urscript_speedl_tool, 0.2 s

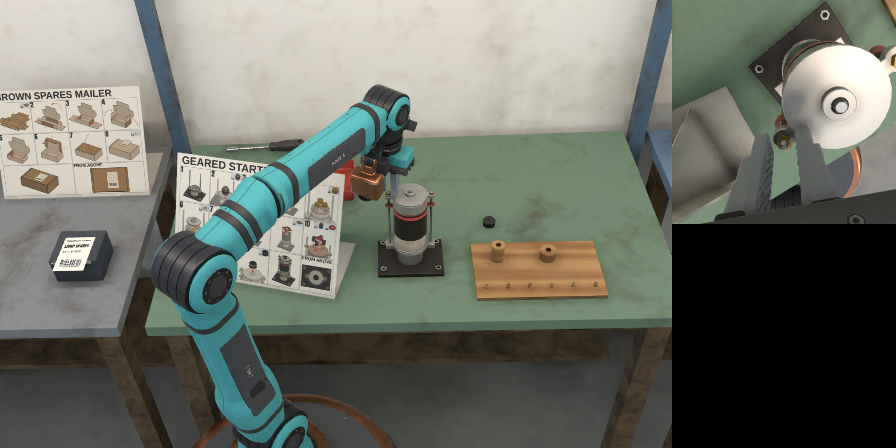R 39 1160 1349, 0 100 0, 89 0 -45, 17. Base. Camera 1391, -5 68 73, 100 7 0

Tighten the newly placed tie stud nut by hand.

speedl(in_tool([-0.003, 0.000, 0.002, 0.00, 0.00, -1.48]), a=5)
rq_move(216)
set_base([0.000, 0.000, 0.00])
